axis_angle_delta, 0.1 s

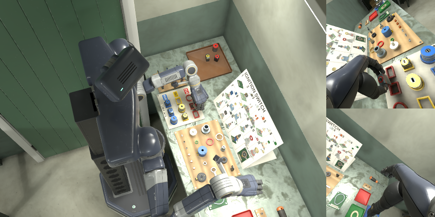R 381 -446 445, 0 0 -100, 100 0 0, 96, tips 15 -12 123, 21 106 124, 4 106 125, -13 107 122, -28 104 102. L 416 109 67, 0 1 -100, -20 98 1, 26, tips 15 -25 124, 24 -67 125, 7 -66 125, -10 -42 56, -22 -42 51. Base. Camera 23 -690 1838, 11 42 -90, 96 -29 -2

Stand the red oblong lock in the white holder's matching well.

right position: 0.0 0.0 0.0; rotation: -0.70 -0.71 0.08 0.1
left position: -0.8 -2.3 -0.2; rotation: -0.06 0.02 -1.00 8.3; gripper: 1.1; thumb: 0.3 -2.8 -1.0; index: -0.3 1.3 -0.4; middle: -0.1 1.4 -0.6; ring: 0.0 0.0 0.0; little: 0.0 0.0 0.0
base: 0.0 0.0 0.0
